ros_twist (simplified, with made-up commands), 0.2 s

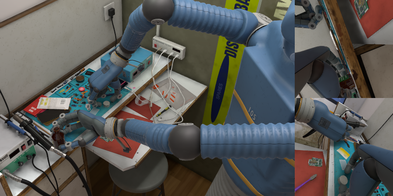R 638 -457 89, 0 0 -100, 96 30 0, 26, tips 29 39 176, 30 111 178, 11 70 120, -19 64 106. L 855 -235 113, 94 23 -26, -24 97 1, 44, tips 27 -38 198, 37 -108 200, 7 -108 199, -22 -105 193. Camera 729 769 1240, -18 -72 -67, -98 21 3

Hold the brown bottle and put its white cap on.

right_twist: {linear: {x: 0.000, y: 0.000, z: 0.000}, angular: {x: 0.00, y: 0.00, z: 0.00}}
right_gripper: {position: 0.026}
right_thumb: {thumb_x: 0.000, thumb_y: 0.000, thumb_z: 0.000}
right_index: {index_x: 0.000, index_y: 0.000, index_z: 0.000}
right_middle: {middle_x: 0.000, middle_y: 0.000, middle_z: 0.000}
right_ring: {ring_x: 0.000, ring_y: 0.000, ring_z: 0.000}
left_twist: {linear: {x: 0.000, y: 0.000, z: 0.000}, angular: {x: 0.00, y: 0.00, z: 0.00}}
left_gripper: {position: 0.029}
left_thumb: {thumb_x: 0.000, thumb_y: 0.000, thumb_z: 0.000}
left_index: {index_x: 0.000, index_y: 0.000, index_z: 0.000}
left_middle: {middle_x: 0.000, middle_y: 0.000, middle_z: 0.000}
left_ring: {ring_x: 0.000, ring_y: 0.000, ring_z: 0.000}
